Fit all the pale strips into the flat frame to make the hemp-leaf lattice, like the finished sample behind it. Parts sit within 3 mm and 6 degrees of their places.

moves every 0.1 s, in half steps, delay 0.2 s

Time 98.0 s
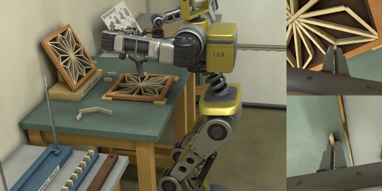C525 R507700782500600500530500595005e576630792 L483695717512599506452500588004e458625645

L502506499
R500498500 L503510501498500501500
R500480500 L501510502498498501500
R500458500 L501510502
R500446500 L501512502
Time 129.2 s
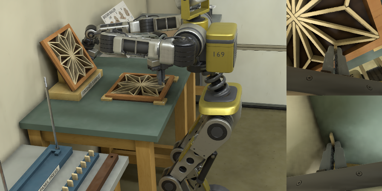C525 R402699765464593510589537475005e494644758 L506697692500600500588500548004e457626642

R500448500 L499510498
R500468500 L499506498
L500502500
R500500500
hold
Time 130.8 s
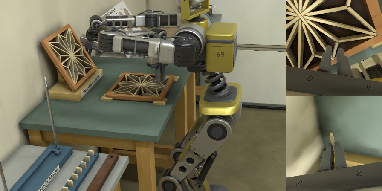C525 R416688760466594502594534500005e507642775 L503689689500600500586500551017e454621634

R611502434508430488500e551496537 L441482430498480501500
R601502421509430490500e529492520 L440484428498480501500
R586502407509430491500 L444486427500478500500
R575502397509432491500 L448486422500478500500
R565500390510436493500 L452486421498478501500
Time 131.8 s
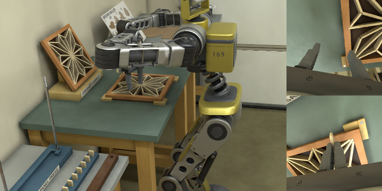C525 R461688715487599490535514592005e511643778 L476679650500600500560500580060e460618580

R551500388510442502500 L484484409498476501500
R547500389508442503500 L486486410498478501500
R545504395507444506500 L488488422500480500500
R542510407507450506500 L490490437500484500500
R528514435503466503500 L493494455497488499500
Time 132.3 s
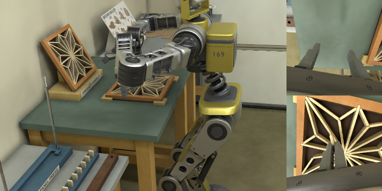C525 R476688681490599493474504597005e491642753 L471674623500600500540500592060e486625550

R514516463501480502500 L496496471497492499500
R507512486 L498498486
hold
R500500500500500500500
L499500503
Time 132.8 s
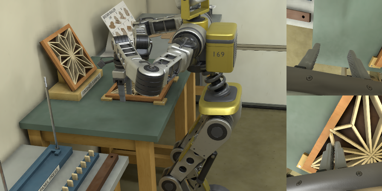C525 R481692669489599494452500588005e488643744 L469673614500600500533500594060e494627546

hold
hold
R498504501
R497508499
R500512500500502500500
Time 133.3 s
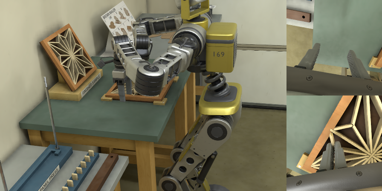C525 R481692669489599494452500588005e488643744 L469673614500600500533500594060e493627546

R503510501
R503506503500502500500
R506502504501502497500
R506500504503502492500
R503500501506500489500
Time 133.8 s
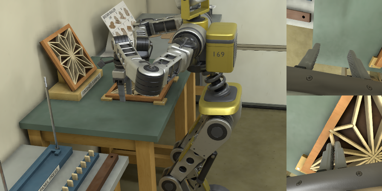C525 R481694669489599494453500589005e488645744 L469673614500600500533500594060e493627547

R500502500508496488500
R501502497505494491500
R500502500504498494500
R498504501503504497500
R498506501501504497500
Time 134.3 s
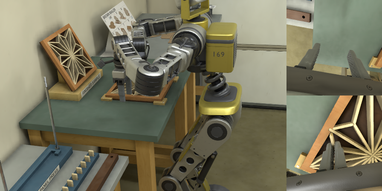C525 R482694669498600499452500588005e487644742 L469673614500600500533500594060e493627547

R499508498501500497500
R497510499
R497512499
R500512500
R500512500
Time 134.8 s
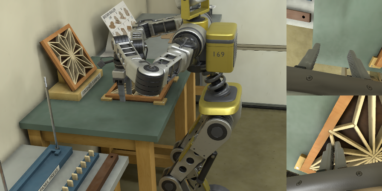C525 R482696669500600500453500588005e487646741 L469673614500600500533500594060e493627547

hold
hold
R500502500500500500510
R500502500500500500508
R500498500
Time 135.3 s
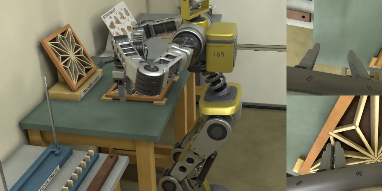C525 R482698669500600500453500588007e487646741 L469673614500600500533500594060e493627547

R500472500
R503446507
R514438542
R527442582500500500540
R537456608500500500540
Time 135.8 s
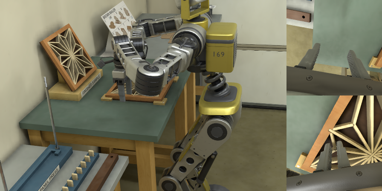C525 R482691671500600500453500588013e488642745 L469673614500600500533500594060e493627546

R542470619499500498533
R543478623
R543482623502500499500
R543482623
R543482623e634480596
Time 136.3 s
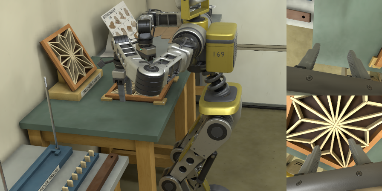C525 R493681701500600499453501588060e507638775 L469673614500600500533500594060e493627546

R543482623e652476582
R542482621
R541482617
R537484608
R527488582
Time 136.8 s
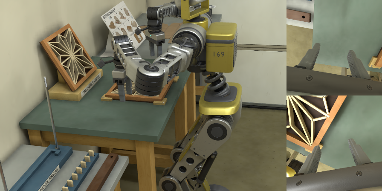C525 R503676731500600500453500588060e539633793 L469673614500600500533500594060e493627546

R518494551
R509498525
hold
hold
hold
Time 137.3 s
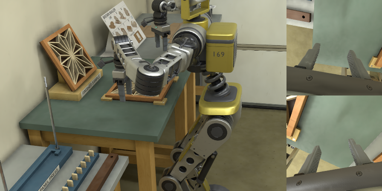C525 R510673750500600500453500588060e566630794 L469673614500600500533500594060e493627546

hold
hold
hold
hold
hold
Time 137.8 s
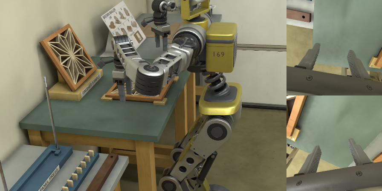C525 R510673750500600500453500588060e565630794 L469673614500600500533500594060e493627547

hold
hold
hold
hold
hold
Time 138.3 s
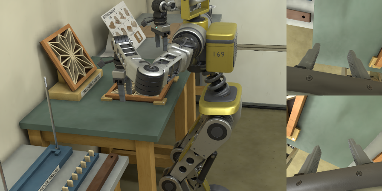C525 R510673750500600500453500588060e565630794 L469673614500600500533500594060e493627547

done
